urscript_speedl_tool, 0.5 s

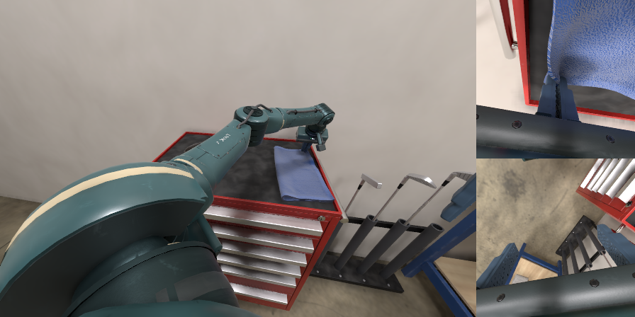R 326 178 93, 0 100 0, -57 0 82, 110. L 303 355 633, 8 89 45, -98 -2 20, 3. Camera 1336, 0 54 84, 100 0 0

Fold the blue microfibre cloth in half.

speedl(in_tool([0.000, 0.000, 0.000, 0.00, 0.00, 0.00]), a=5) # right
rq_move(0) # right
speedl(in_tool([-0.002, 0.004, -0.002, -0.04, -0.03, 0.04]), a=5) # left
rq_move(244) # left
